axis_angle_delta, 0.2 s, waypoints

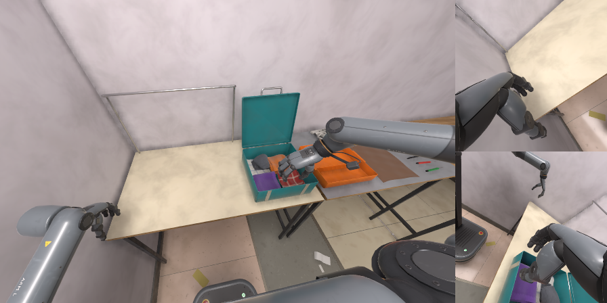R 426 -324 271, 1 0 -100, 15 99 0, 49, tips 17 14 124, 27 80 125, 6 80 125, -16 80 121. L 417 394 151, -20 0 -98, -98 -1 20, 80, tips 17 2 123, 28 -94 125, 6 -95 124, -17 -94 121. Base. Head -10 45. Camera 129 -14 756, 70 -12 -71, -17 -98 0

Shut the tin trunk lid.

right position: 2.5 -0.2 1.2; rotation: 0.00 0.01 -1.00 7.5; gripper: 4.4; thumb: 0.0 0.3 0.0; index: 0.0 -0.1 0.0; middle: 0.0 -0.1 0.0; ring: 0.0 -0.2 0.0
left position: 0.0 0.0 0.0; rotation: -0.93 0.36 0.01 0.1; gripper: 7.9; thumb: 0.0 0.0 0.0; index: 0.0 0.0 0.0; middle: 0.0 0.1 0.0; ring: 0.0 0.0 0.0
base: 0.0 0.0 0.0
